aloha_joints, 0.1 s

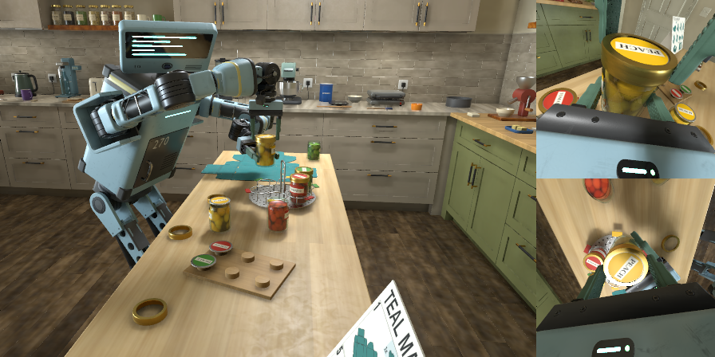R joints 138 14 -95 73 110 -97 126, 552 -59 272, 0 -1 -100, -92 -39 0, 72. L joints 106 24 -90 116 9 -57 -102, 560 -63 200, 78 -56 -27, -59 -81 0, 69. Torso joints 406. Base. Camera 1028 -1243 553, -35 88 -32, 93 37 1
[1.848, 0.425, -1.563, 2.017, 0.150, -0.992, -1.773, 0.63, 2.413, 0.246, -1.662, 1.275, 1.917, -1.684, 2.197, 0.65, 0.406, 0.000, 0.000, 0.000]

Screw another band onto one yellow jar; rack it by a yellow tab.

[1.847, 0.427, -1.563, 2.021, 0.149, -0.995, -1.772, 0.75, 2.413, 0.245, -1.660, 1.274, 1.917, -1.686, 2.197, 0.52, 0.406, 0.000, 0.000, 0.000]
